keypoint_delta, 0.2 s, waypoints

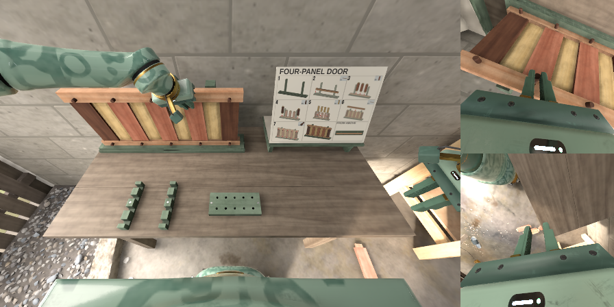R 437 358 144, 0 100 0, 19 0 98, 24. L -144 321 467, 16 80 58, -98 20 0, 11. Base. Head 0 51. Camera 606, 0 78 62, 100 0 0

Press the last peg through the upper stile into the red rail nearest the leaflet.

R500500500 L500499505511499501489503501 B500500500 E499499
